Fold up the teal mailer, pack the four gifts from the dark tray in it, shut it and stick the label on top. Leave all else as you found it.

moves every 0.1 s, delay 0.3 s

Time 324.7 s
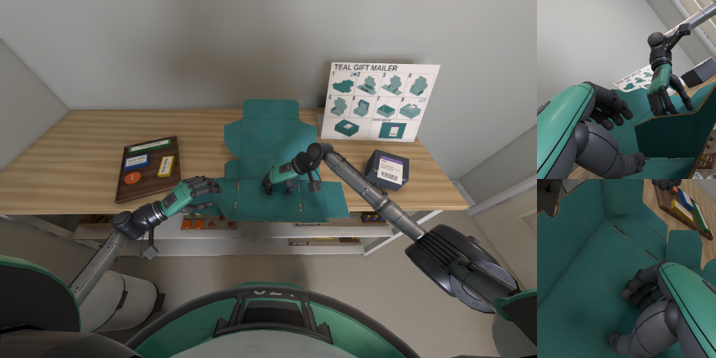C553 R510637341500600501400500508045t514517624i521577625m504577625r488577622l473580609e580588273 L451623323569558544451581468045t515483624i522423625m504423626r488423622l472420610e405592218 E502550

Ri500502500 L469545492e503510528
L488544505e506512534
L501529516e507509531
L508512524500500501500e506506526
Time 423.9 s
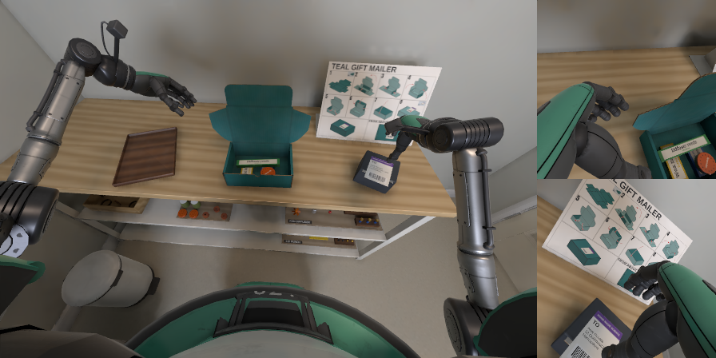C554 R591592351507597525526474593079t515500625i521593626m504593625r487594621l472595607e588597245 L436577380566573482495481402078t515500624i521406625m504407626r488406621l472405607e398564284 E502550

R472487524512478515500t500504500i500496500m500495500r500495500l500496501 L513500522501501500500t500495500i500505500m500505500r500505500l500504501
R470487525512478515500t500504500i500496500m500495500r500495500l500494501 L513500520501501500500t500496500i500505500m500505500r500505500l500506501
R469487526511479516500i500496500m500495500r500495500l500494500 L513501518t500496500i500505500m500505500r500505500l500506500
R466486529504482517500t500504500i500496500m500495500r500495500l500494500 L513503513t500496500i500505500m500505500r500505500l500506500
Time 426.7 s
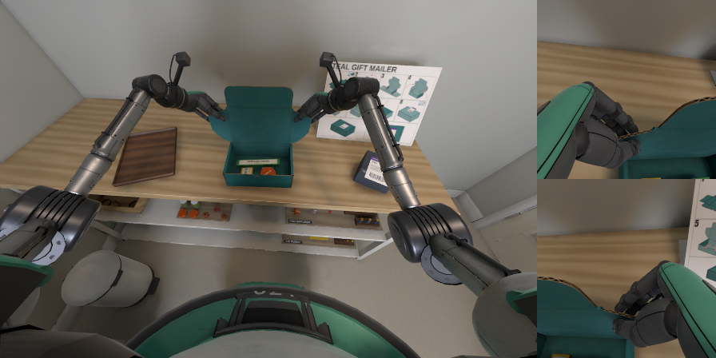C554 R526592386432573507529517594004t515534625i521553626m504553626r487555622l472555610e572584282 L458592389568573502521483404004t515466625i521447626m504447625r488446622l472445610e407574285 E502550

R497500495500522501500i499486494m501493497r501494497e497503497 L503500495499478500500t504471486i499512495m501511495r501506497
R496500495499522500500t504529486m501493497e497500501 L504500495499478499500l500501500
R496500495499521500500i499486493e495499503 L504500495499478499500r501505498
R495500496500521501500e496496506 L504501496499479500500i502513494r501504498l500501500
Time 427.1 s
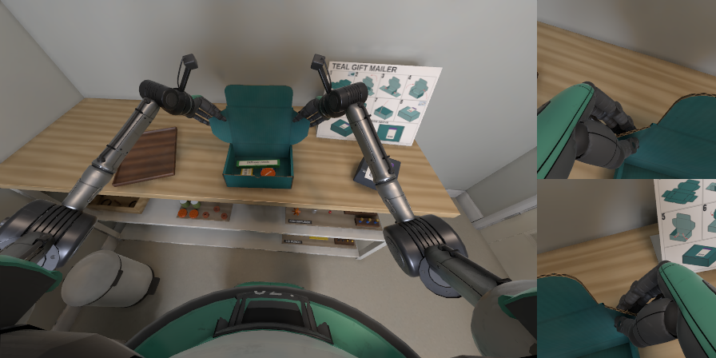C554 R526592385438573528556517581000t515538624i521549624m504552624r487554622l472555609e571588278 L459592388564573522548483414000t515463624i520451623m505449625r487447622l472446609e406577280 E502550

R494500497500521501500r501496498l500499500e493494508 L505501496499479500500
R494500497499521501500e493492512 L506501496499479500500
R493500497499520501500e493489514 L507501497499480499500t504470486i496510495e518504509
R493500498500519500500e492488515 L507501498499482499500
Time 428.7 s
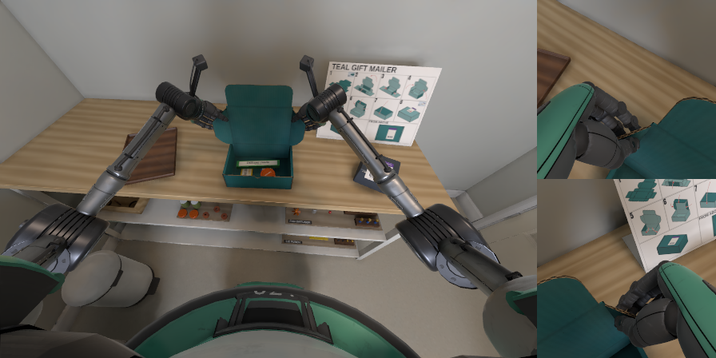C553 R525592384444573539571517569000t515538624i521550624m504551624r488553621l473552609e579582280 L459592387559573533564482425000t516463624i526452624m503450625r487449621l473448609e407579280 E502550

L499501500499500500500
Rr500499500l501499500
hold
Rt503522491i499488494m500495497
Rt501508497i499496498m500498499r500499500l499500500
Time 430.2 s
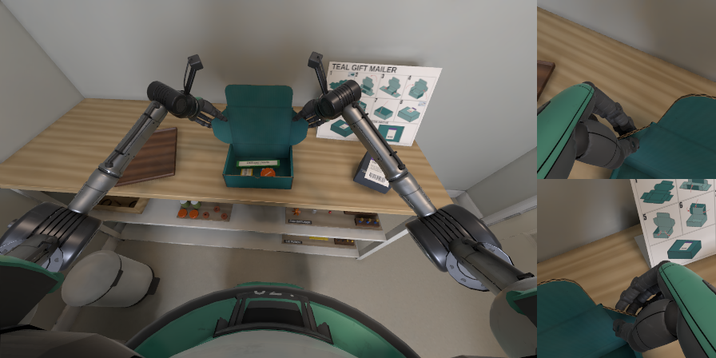C554 R528588383441573535566517573013t515531623i522559625m504560624r487560621l472560609e582582279 L459592387562573529558483421000t515463624i521452624m508451625r487449621l473451609e407579280 E502550

R472457501505470479500i500499500 L499502500
R463465505505470479500 L500503500
R453476509505471479500 L500503500i493513493m498508496r500501500l500502499
R441489514506472480500
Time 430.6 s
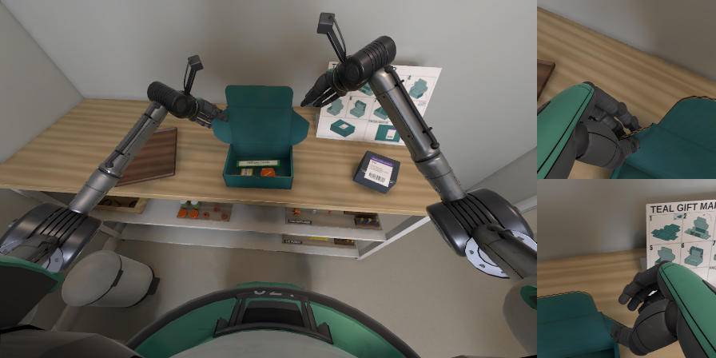C554 R528567379451584523542500591026t515526624i521568626m504567625r487567621l472570609e586568288 L459592387562573529558483421000t516464624i526453624m506451625r488449621l473451609e407579280 E502550

R432498518506473481500
R427500519506473480500 Lm500509495r500502499l501501500
R428498519506474480500
R439499514505478484500e446465510 L499504500
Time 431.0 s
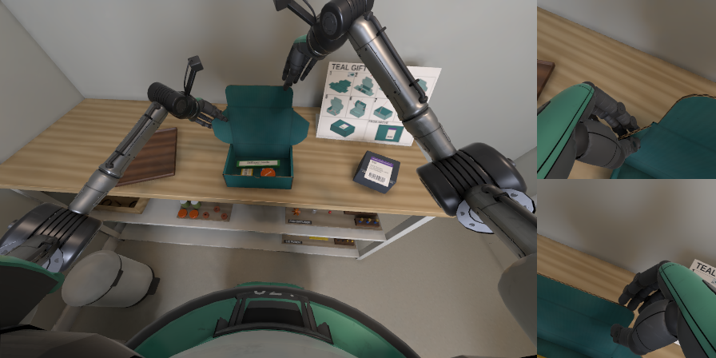C553 R507559383471595512498487599026t515526624i521567625m504567625r487567621l472570609e571556300 L459592388562573530558483420000t516464624i523452624m505450625r488449621l473451609e407579280 E502550

R455505509504484489500e463470504
R479523507e488488501
R498537504e505509500
R504530495e515517499
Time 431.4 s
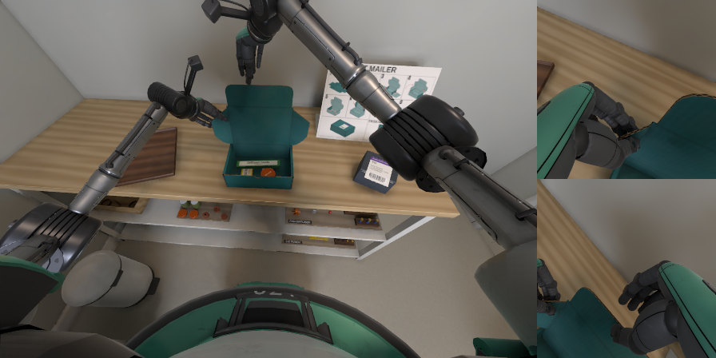C553 R483559389491599511464486592026t515526624i521567625m504567625r487567621l472570609e552544304 L459592387562573530558483420000t516464624i522452624m506451625r488450621l474451609e407579280 E502550

R501509484502501502500
R498499470507500504500
R498502460512500506500
R499513458515500508500
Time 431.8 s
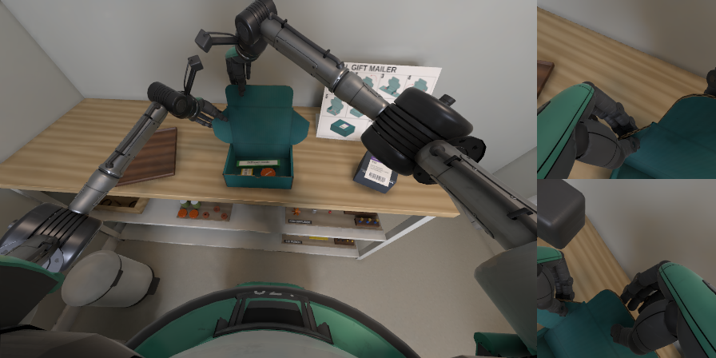C554 R478569390494599513457486589026t515526624i521567625m504567625r487567621l472570609e551544304 L459592387562573530558483420000t516464624i522452624m506451625r488450621l474451609e407579280 E502550

R499523463515499508500i501494499e531541481 Li498511494m499508496l502503498
R498532473514499508500i501491498e523541478
R498537483513499508500i501489498e517538478 Lt506468485i499508495
R499536492511499506500i500489498e511531480 Lt507468486i502507497
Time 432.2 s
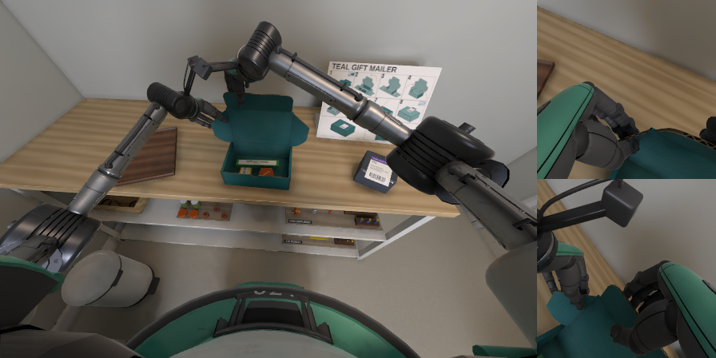C553 R478571377488595529460469586029t515526624i520574626m504567625r487567621l472570609e566554301 L459593387562573529558483420000t514465624i522454623m506451624r487448622l473450610e407579280 E502550

R499531498509500504500i500491498e506524484
R499518500505500502500i499494499m500497500e502513491 Li499509496l501502499
R499507501500500500500i499502501m500495500 Li498511494l500501499
R500486504493500497500i500505501
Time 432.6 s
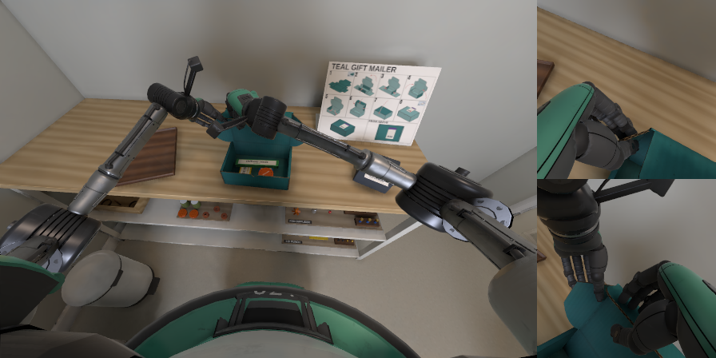C553 R477584369477584549464446576026t515526624i522565625m504570626r487567621l472570609e574572291 L459593387562573530558483420000t515465624i521453623m505451625r487448622l474451609e407579280 E502550

R500467507487500494500i500505501m501494499 Li500510495l499501500
R500448513486500493500
R499441516488500494500
R499458511492500496500m500501500e486466516
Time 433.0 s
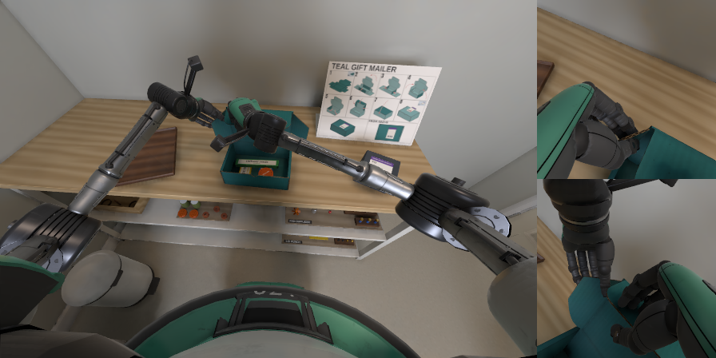C553 R477582369478586547463448578025t515526625i521565625m504568626r487567621l472570609e573567294 L459592387562573530558483420000t515464624i522453623m505451625r488449621l474451608e407579280 E502550

R499483504m499502500
hold
Rm500502500
R503501501m500501500 Lt503477491i499508496m500507497r500501500
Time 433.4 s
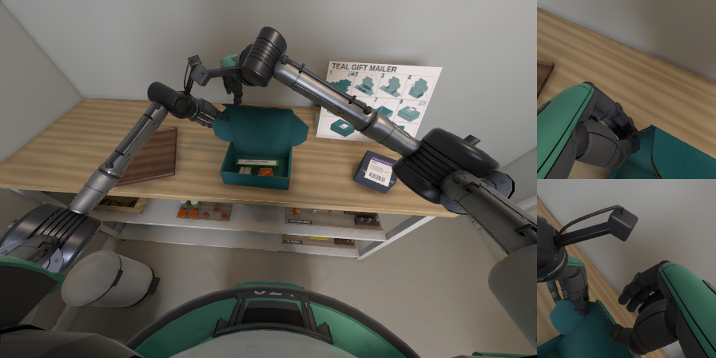C554 R477564373484593534460463584025t515526625i521567625m505565625r487567621l472570609e568555301 L459592387562573530558483420000t515464624i521452623m505450625r488449621l474451609e407579280 E502550

R517502505 L499502500t501492498i500503499m500502499
R534504509499500501500 L499500500t500501500i500499500m500499500r500499500l500499500
R544504511498499501500 Lt500501500r500498500
R546505511498499501500 L500499500t500501499i500498500m500498500r500497500l500498500
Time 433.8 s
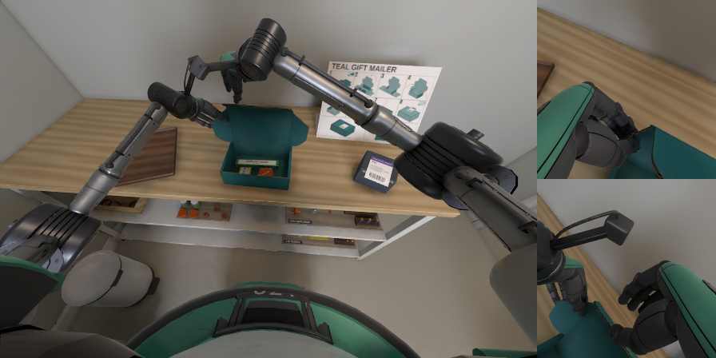C553 R478564373484593533460463584026t515526625i521567625m504567625r487567621l472570609e568554301 L459592387562573530558483420000t515464624i521452623m504450625r488449621l474451609e407579280 E502550

R545504510 L500498500t500501499i500497500m500497500r500497500
R544505510498500501500 L498494498t500504499i500492500m500492500r500493500l499495500
R544504510e527497488 L484478491t500510500i500485501m500485500r500487500l499479500
R544504510498499501500e526495487 L471464486500501500500t500508501i500486502m500488500r500488500l499481500
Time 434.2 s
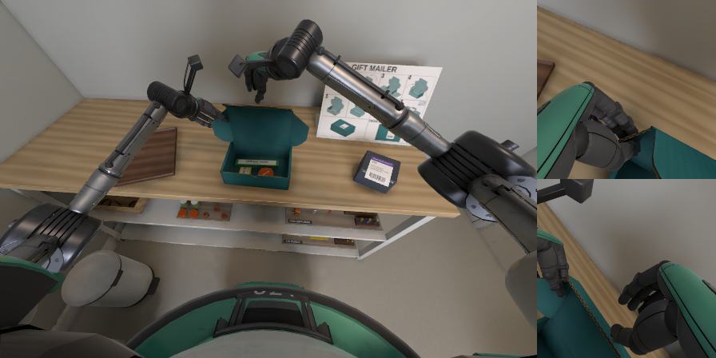C554 R494565377483593531460464584026t515526625i521567625m504567625r487567621l472570609e580556297 L459592387561573529558483421002t515467624i521451624m504449625r487447622l474450609e407579280 E502550

R544503510 L468470492505511504500t500503501i500490502m500491501l500489500
R544504510498499500500 L473485503511522508500i500495501m500496500l500496500
R545506511498500500500 L477498510514527509500r500499500
R544508511499501501500 L480502513515528509500r500499500
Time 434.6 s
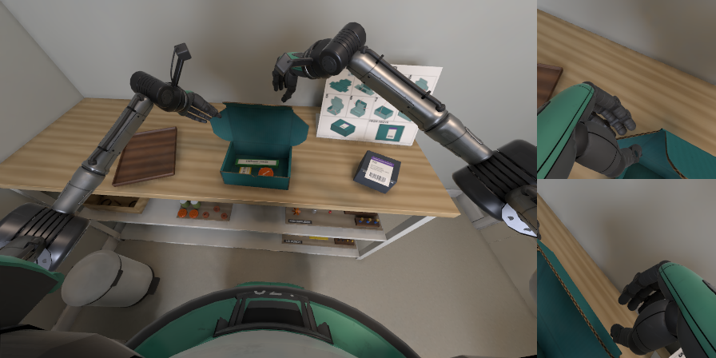C554 R515568381481594529460466585026t515526625i521567625m504567625r487567621l472570609e594555290 L451582384562573529557484419024t515475624i521436625m504435625r487434622l473431609e399574277 E502550

R540517509502505501500 L481503513515528510500
R533527507506509502500 L481501512515528510500
R523538504510514502500 L481500511514528510500
R515543502513517502500 L482500511515528511500
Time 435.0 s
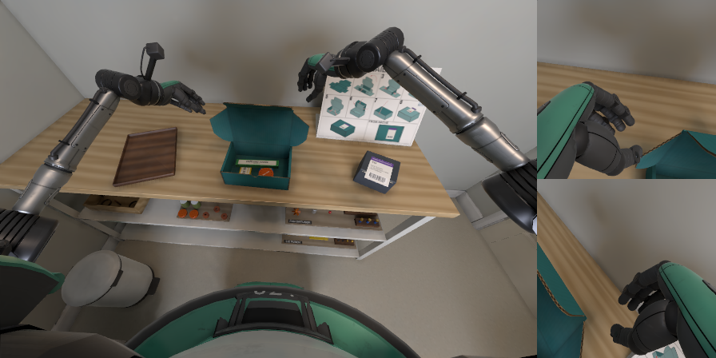C553 R532570385481594527460467586026t515526625i521567625m504567625r487567621l472570609e599555286 L443581387561577520527503404026t515474625i521433625m504432625r487433622l473430609e396571276 E502550

R510544501514518502500 L486504510518525514500
R509540500513516502500 L491511508521518517500
R505525500508510501500 L501519504520501519500
R502509500 L510524498519486518500
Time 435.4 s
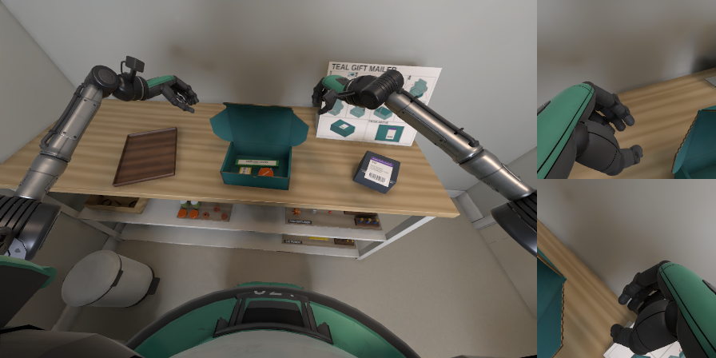C553 R543584388485589542477455586026t515526625i521567625m504567625r487567621l472570609e603564277 L435582392556582512485524404026t515474625i521433625m504432625r487432622l473430609e398568281 E502550

L516521494517481514500e486515469
L518517494515483510500
L516514497513485508500e515530483
L509509499508490505500e518526490
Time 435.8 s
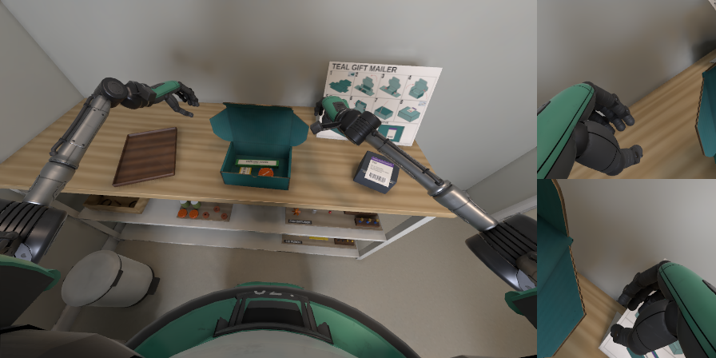C554 R546595389491583554490445583026t515526625i521567625m504567625r487567621l472570609e600575271 L433589394533588533471543414026t515474625i521433625m504432625r487432622l473430609e397572277 E502550

Le509512496
hold
hold
hold
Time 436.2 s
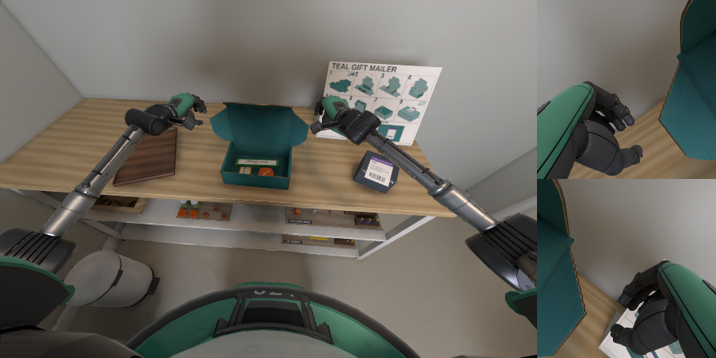C554 R546595388491583554490445583026t515526625i521567625m504567625r487567621l472570609e600575271 L439595393515583553483555418026t515474625i521433625m504432625r487432622l473430609e400582269 E502550

hold
hold
Re489514495
Re480525492
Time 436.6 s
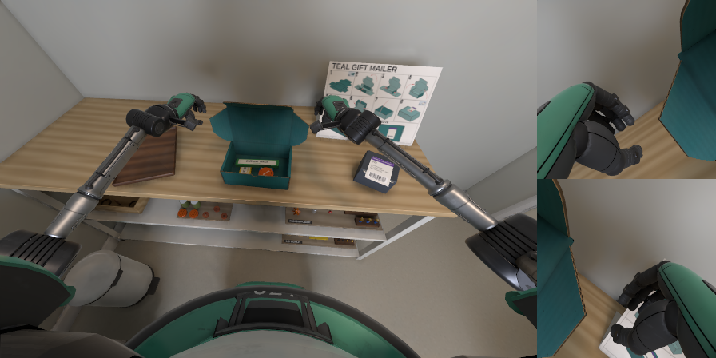C554 R546595389491583554490445583026t515526625i521567625m504567625r487567621l472570609e600575272 L439595394514583554483555418026t515474625i521433625m504432625r487432622l473430609e401582269 E502550

R500500500500501500500e475528491
Re473526492
R500499500e470524491
R500499500e468522492
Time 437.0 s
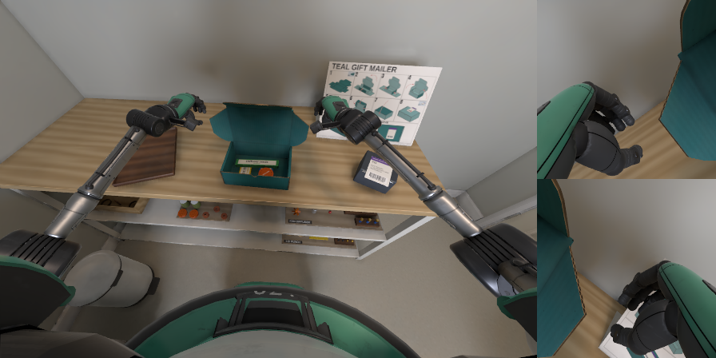C554 R546595388491584554490445583026t515526625i521567625m504567625r487567621l472570609e596580270 L439595394514583554483555418026t515474625i521433625m504432625r487432622l473430609e401582269 E502550

R500499500501500500500e466520493
Re471516494
hold
hold
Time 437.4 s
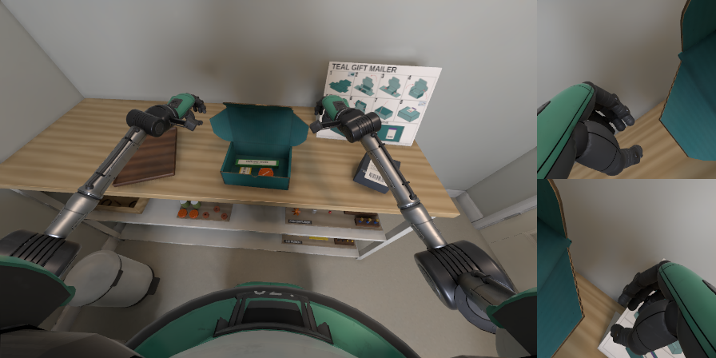C554 R546595389491583554491445583026t515526625i521567625m504567625r487567621l472570609e580593266 L439595394514583554483555418026t515474625i521433625m504432625r487432622l473430609e401582269 E502550

R501499500
hold
Rt500499500i500501500m500501500r500501500 Li500499500
R490499494501503500500t500494500i500507500m500506500r500507500l500506500 L510499504501503500500t500506500i500494500m500494500r500494500l500494500
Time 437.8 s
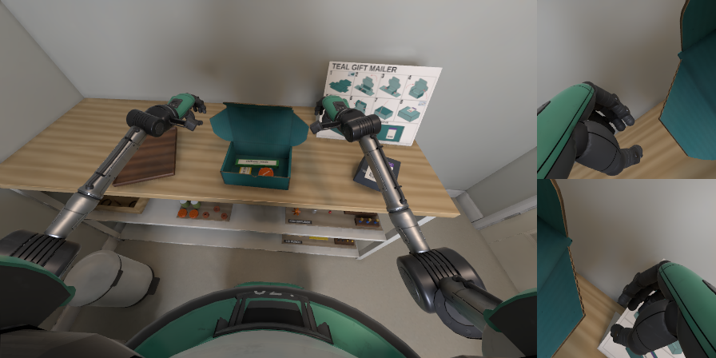C554 R546595389491583555491445583026t515526625i521567625m504567625r487567621l472570609e576595265 L439595394514583554483555418026t515474625i521433625m504432625r487432622l473430609e401582269 E502550

R478499486502508500500t500488500i500512500m500512500r500512500l501510500 L523499510502507500500t500512500i500488500m500489500r500489500l500489500
R471498486502508500500t500484500i500516500m500515500r500516500l500516500e477510492 L529498506502507500500t500517500i500484500m500485500r500485500l500484500
R471497492500503500500t500483500i500516500m500516500r500517500l500516499e493501501 L525498496t500517500i500483500m500483500r500483500l500484499
R474496494500497500500m500511500e501497505 L523496488500503499500
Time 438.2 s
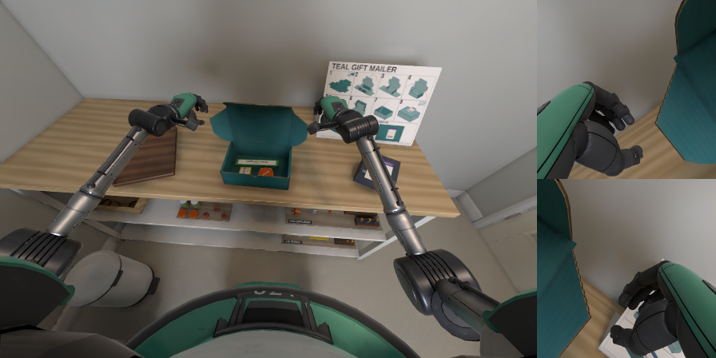C554 R542595386494583556495444582037t515521625i521573625m504573625r487573621l473575609e571597263 L443595396516583554479556420036t515478625i521428626m504427625r487427622l473424609e402581272 E502550

R476495492500494500500i500506500m500507500e501499502 L524494485500504499500
R475494492500492501500t501497500 L525493485500507499500t501503500l500499500
R474494493500490501500t502498500 L525493487500510499500
R475494495500485502500 L525493489499516498500t502500500
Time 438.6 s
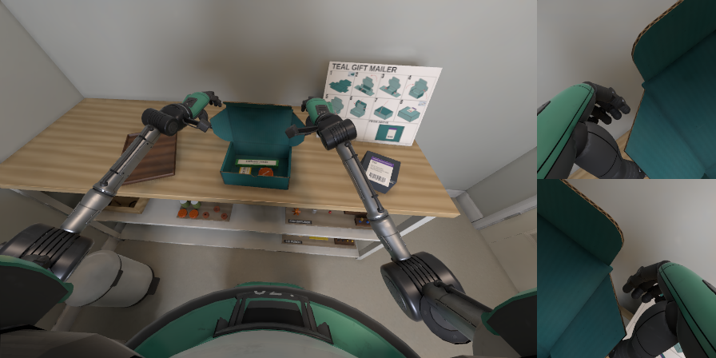C554 R531594383494582557494443582069t514505625i521589625m504589625r487590621l473591608e569597263 L454593392520582553475557422069t514495625i521411626m504411625r487411622l473408608e404583272 E502550

R477495496500480502500t503499500 L523494490499521498500
R486497498500484502500t504500500 L515496494500516498500t503501500
R494498499t503503500m500499500 L506498498500507498500t503495500i500502500m500501500r500505500l500504501
Rt503509501i500497500m500498500 L503499499500502499500t502489501i500505500m500503500
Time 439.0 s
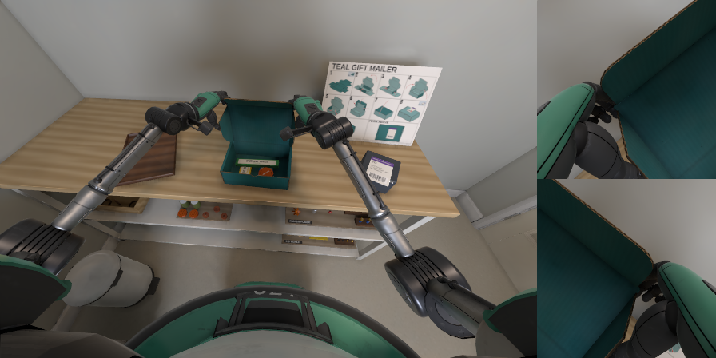C554 R520591381481582554478443579073t513501624i521589626m504590625r487590621l473591608e574595266 L465591387532582547459557429072t513498624i521411626m504410625r487410622l473409609e399577274 E502550

Rt502514501i500494500m500497500 L501499499t503483500i500508500m500504500l499501500
Rt502503501i500501500m500501500 Lt502487500i500505500r500502500l499499499
Lt502492500i500504500m500503500r500504500l499501499
Rt503498500m500502500 Lt502495500i500504500m500505500r500506500l499504499
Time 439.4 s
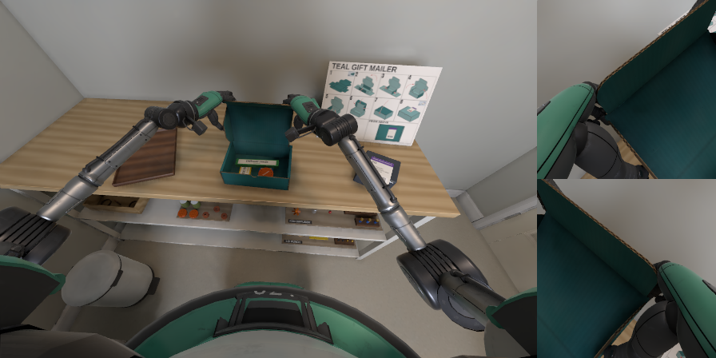C554 R518591380476582552473443577070t513503624i521588626m504588625r487590621l473591608e577593267 L466591387536582545455558432068t513496624i521413625m504412625r487414622l474416610e398574275 E502550

Lt502497500r500506500
R500500500 Lt502498500r500505500l499502498
R500500499500500500500t504501500 L500500499l499501499
R498501493505495500500 L502501492504505499500t502498500r500502500
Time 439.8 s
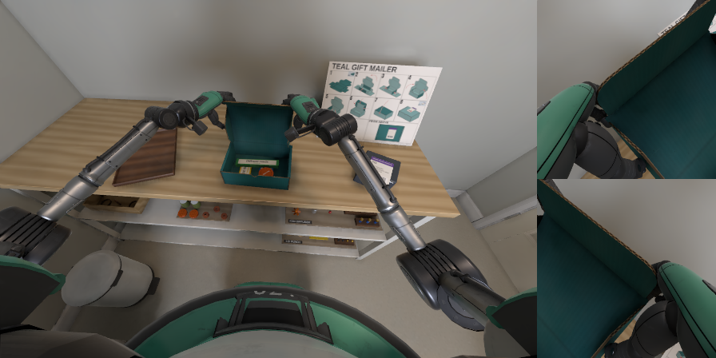C554 R518591380476582552473443577071t513504625i521590626m504590625r487590621l473591608e577593267 L466591387536582545455557432057t513489624i521417625m504417625r487419622l473420611e398574275 E502550

R496502486510489499500 L504502485510511498500t502499500
R494508479507482499500t504502500 L503508479507517499500i501501500
R492513476501477499500 L501513476501521501500
R492517478496477498500t504503500 L503516477498523503500
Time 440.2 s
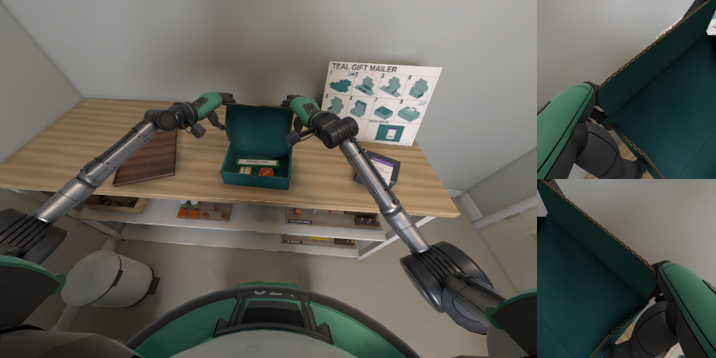C554 R517591379474579555469439573072t514503624i521590626m504589625r487590621l473591608e578593266 L467591384539580546452560436057t512490624i520418625m504419625r487423622l472421610e397574274 E502550

R493519481494478497500t504503500 L505517479497523504500t503499500
R496521483494482496500t504503500 L502519481497519505500
R500522485495487496500 L499522483496514505500
R500524486495490496500 L498525486496510506500i500501500
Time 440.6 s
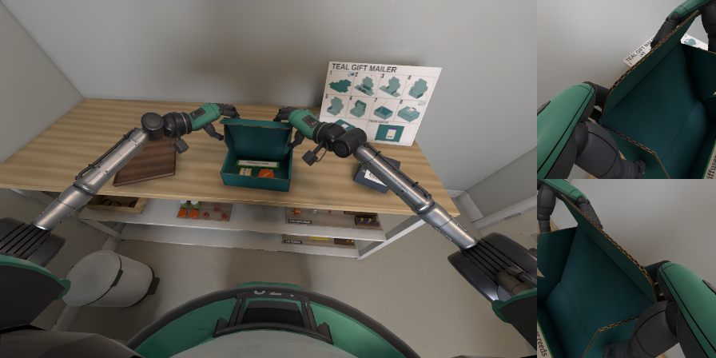C553 R513597369461580546447440559071t515503624i521590626m504589625r487590621l473591608e595583267 L468596375549580535434560455056t512490624i521418625m504419625r487423622l472421610e396576272 E502550

R500523489495492496500t501502500 L499526489498508506500
R506509490494497494500 L498521495507506501500
R516490490493503491500t500502500 L497513500518503495500i500502500
R522478491492507490500 L496511503518500492500
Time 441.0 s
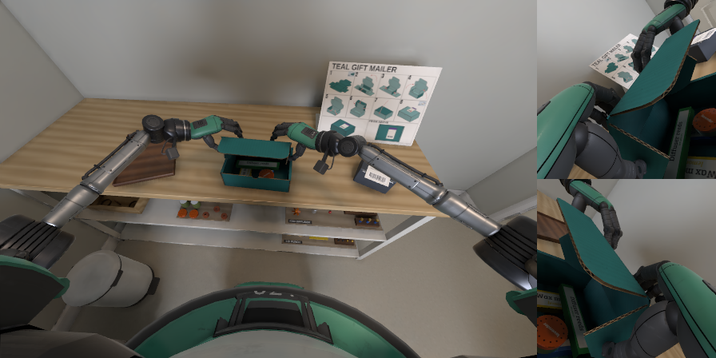C554 R513607363459585532433448552070t517504624i521590626m504589625r487590621l473591608e602575270 L467606368548585521422553466058t513491624i521417625m504419625r487423622l472421610e399577273 E502550

R523477491492507490500t498499500 L496514503510498491500t500498500
R516484494494505493500 L497512502503498494500
R507493498 L499507502501498497500
hold
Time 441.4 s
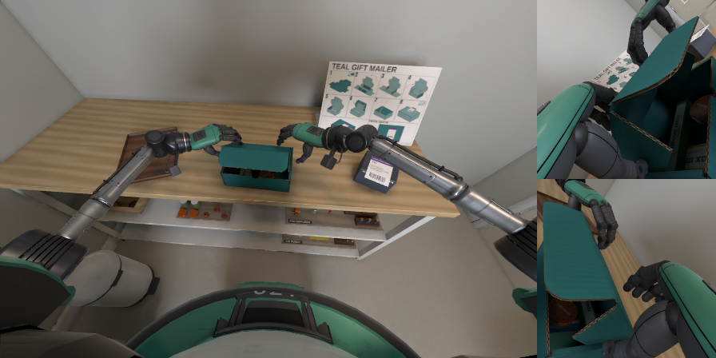C553 R521602358473593524430464561069t517506624i521590626m504589625r487590621l473591608e607568270 L467612369556575536426565481059t515491624i521415625m504419625r487423622l472421610e404585269 E502550

hold
hold
L500503501
R503498496t499506500i500496500m500496500r500495500l500493501 L500503501500500501500
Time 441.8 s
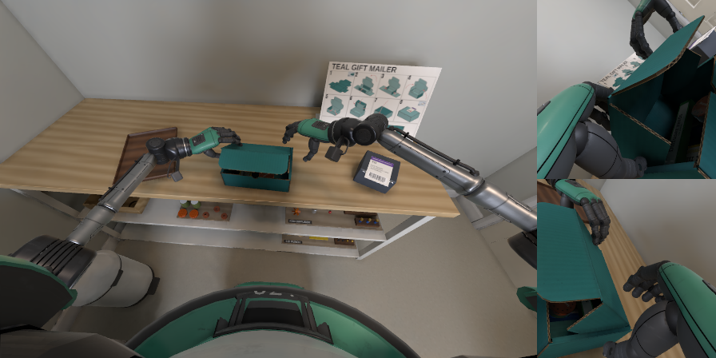C553 R523600357475594522430467563070t516505624i521590626m504589625r487590621l473591608e608567270 L466613369558573537428567480056t515488624i521415625m504419625r487423622l472421610e405586268 E502550

R510490484501500499500t499511500i500491500m500490500r500489500l500487501 L501503500502502502500
R512487466503499499500t500513500i500489500m500488500r500487500l500486501 L502503499503504502500
R501493444507498498500t500512500i500489500m500488500r500488500l500489500 L503503499503505502500
R487502431508500498500t500510500i500488500m500488500r500488500l500490500 L504504498503505503500
R475505433504506497500t500509500i500488500m500490500r500494500l500496500 L504504497504505503500
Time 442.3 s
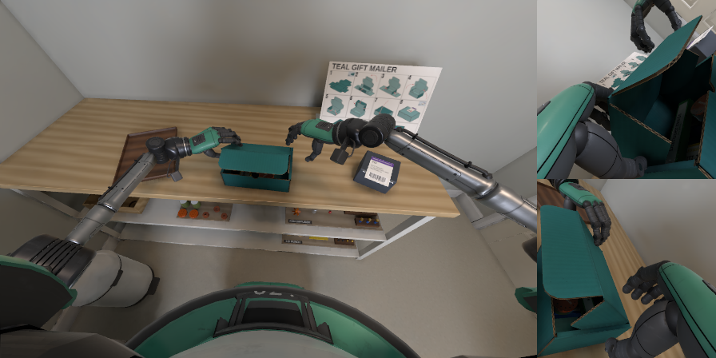C554 R526598352476594523430467563057t515512624i521584626m504583625r487583621l473582609e611565267 L466613368558573537427566483056t515488624i521415625m504419625r487423622l472421610e405586268 E502550

R466507448497514497500t500504499i500496499m500498499r500495500l500498500 L503503498503504502500
R456511471489523497500t500498500i500498500m500499500r500499500l500499500
R450514488483530497500t500502500i500498500m500498500r500497500l500498500e428565535
R448516492480533497500t501508499i500494499m500496500e412555540 L499503501
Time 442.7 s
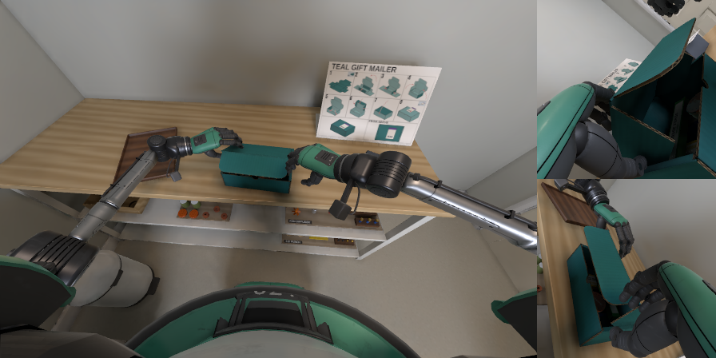C553 R519598327482593531431465564031t515524624i521570626m504570626r487571621l473571609e618564253 L467613368558573537424565491054t515487624i520416625m504419625r487423622l472421610e406586270 E502550

R448515494482531496500t500500501i500499500m500499500r500499500
R447516502487523496500t500501500i500499500m500499500r500499500 L500503500501500501500
R453513511493514497500t499498501i500502501
R472507518497507498500
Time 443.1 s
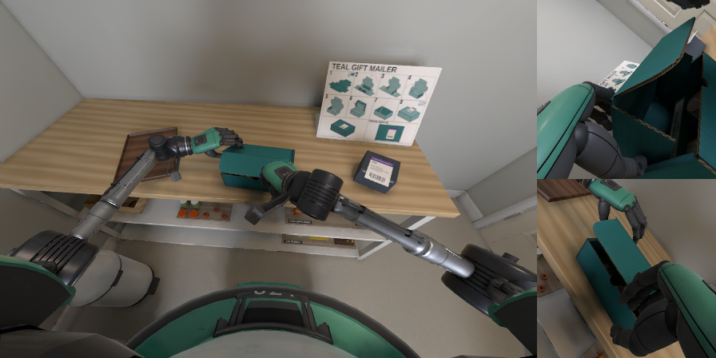C554 R500605319494599513465486593024t516528624i521566625m504568625r487568621l473570609e593588263 L468613367558573536424564492054t516487624i520416625m504419625r487423622l472421610e406586270 E502550

R490505520501502499500
R501512518505500501500
R505519517509499502500r500502501
R505519520514500503500m500503501
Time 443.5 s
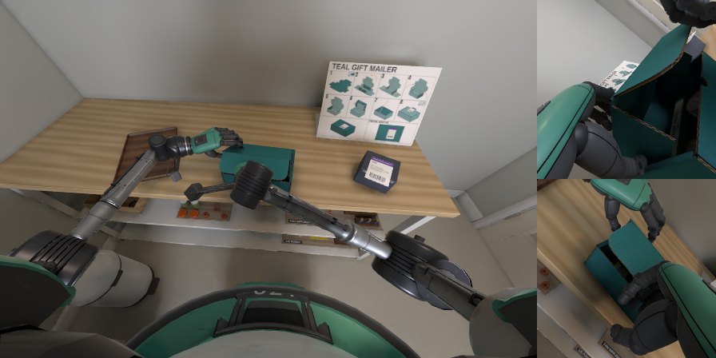C554 R485609324500600504483496598026t515526625i521568626m504567625r488566621l473570609e566593272 L468613367558573537424564493054t516486624i520416625m504419625r487423622l472421610e406586270 E502550

R504515522518500504500
R504510523521500504500m500503501e517500492
R504507523522500505500m500503501r500502500e515500493
R504505523522500505500r500503500e511501492
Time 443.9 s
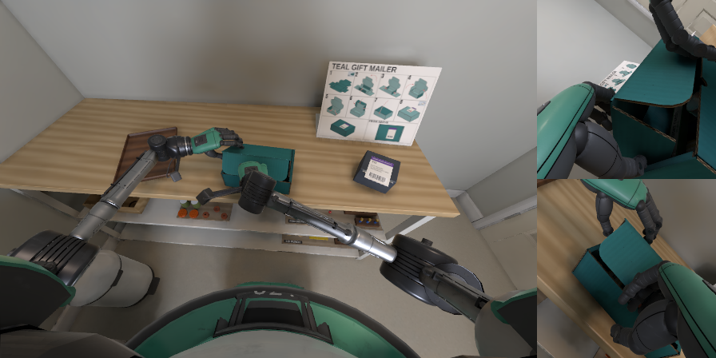C553 R486616332497598520483480597025t515526625i521568626m504566625r488566622l473570609e569594270 L468613367558573537424564493054t516487624i520416625m504419625r487423622l472421610e406586270 E502550

R503505518519500504500r499505500e507502493
R501502510m500504500r499506501
R500500504503500501500
Rr499506501
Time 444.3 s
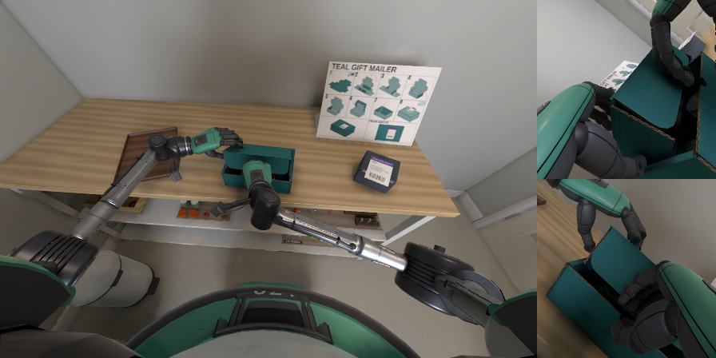C553 R487619342491587549485451586026t515526625i521568626m504566625r488564621l473570609e575594267 L468613368558573537424564493054t515487624i520415625m504419625r487423622l472421610e406586270 E502550

Rr499506501
Rr500507501
Rt500495500i500505500m500507501r500512501l500505500 L500503500500501502500t500501500i501502500
Rr500513501 L501504499502502504500t500501500i500499500e496496502
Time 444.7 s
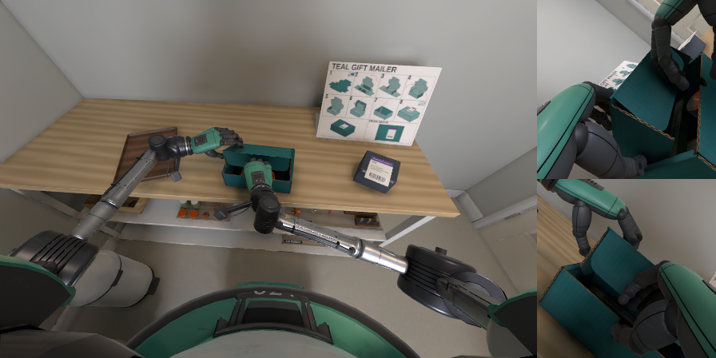C553 R487619344490584554485445582027t515526625i521568626m504568625r487566621l473570609e575595266 L468613368558573537424564493055t515487624i519415625m504419625r487423622l472421610e406586270 E502550

R500499501m499507500r500513501 L503505497505503509500m500499500r500499500l500499500
R500499500 L505506496507505514500t500503500i501499500m500498500r500498500l500498500
R500498499r500509501 L506508495508507517500t500504500i502499500m500497500r500497500l500497500
R500498499m500501500r499507500 L507509494507507518500t500506500i502498500m500496500r500496500l500496500
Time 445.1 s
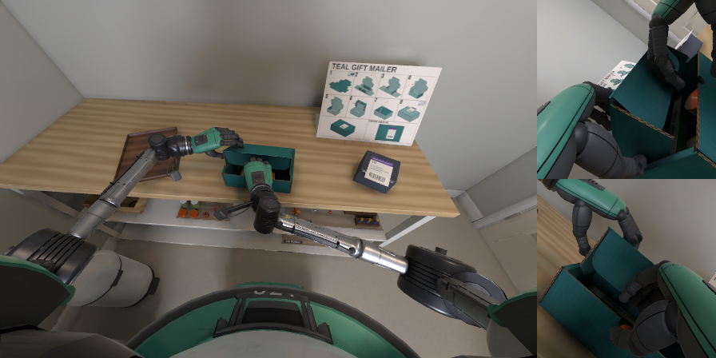C554 R487619344490584554486445583037t515522625i521572626m504575626r488573621l473574609e575595266 L468613367554575538420560496055t516486624i517413625m504419625r487423622l472421610e404584271 E502550

R500498498m501500500 L506509495505507519500t500511500i504495501m500492500r500487500l500489499
R499498495r499505500 L505509495503508519500i506495501r500487500l500489499
R506495480496508500500m501501500r500505501 L502509495503507519500i507497501
R516492459489520502500 L500509496503506520500i508500501l500497499
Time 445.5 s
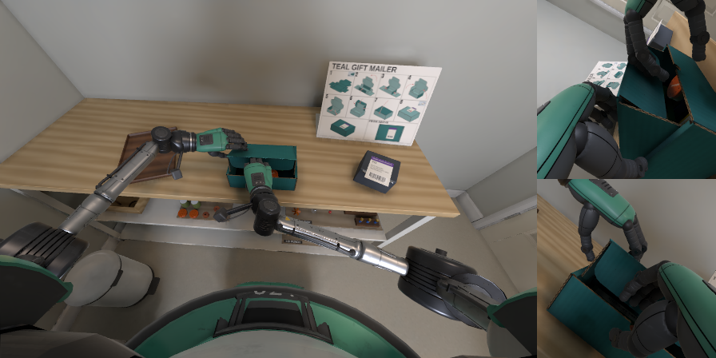C553 R487619342490584554486445583037t515521625i521573626m504574625r487575622l473575609e576595265 L469615366540582542409540508066t516492624i515406624m503413625r487418622l472415610e402581273 E502550

R532490456484530503500m500501501r500502500e485514476 L498507497503504519500i507503502l500498499
R547489472483534503500m500498501r500495499e488509482 L496503499504503517500t499500500i506504501
R559489493483531502500m500498500r500494499e497504490 L496506499503502512500i505506501
R566491507483527502500e506500496 L498507501i503506501
